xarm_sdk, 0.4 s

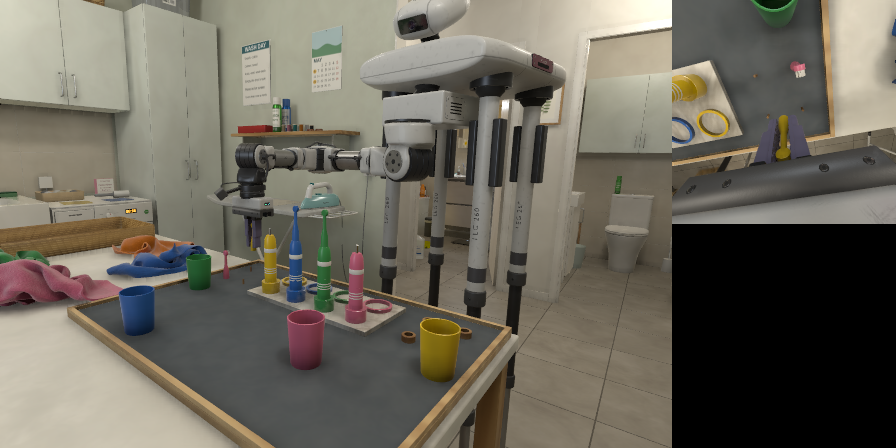R 584 -225 102, 0 0 -100, 17 -98 0, 14. Base. Camera 1090 669 333, -65 -74 -17, -75 66 2
arm.set_servo_cartesian([584.3, -224.9, 102.1, -179.8, 0.0, 10.0])
arm.set_gripper_position(107)
base.move(0.0, 0.0, 0.0)

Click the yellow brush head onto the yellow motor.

arm.set_servo_cartesian([605.3, -152.9, 167.1, -179.6, 0.1, 10.0])
arm.set_gripper_position(0)
